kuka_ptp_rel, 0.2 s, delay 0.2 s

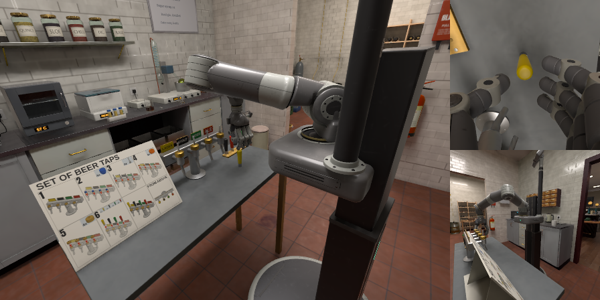R joints -41 74 -77 113 52 87 96, 527 -116 941, -4 1 -100, -99 16 4, 40, tips 0 -33 175, 30 30 178, 0 30 178, -30 30 178. Torso joints 847. Base. Camera -190 668 1392, 66 -62 -42, -70 -71 -6

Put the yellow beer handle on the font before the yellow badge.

PTP_REL {A1 0.49, A2 1.39, A3 1.40, A4 -0.38, A5 2.09, A6 -0.95, A7 0.00}
GRIP(41.5)
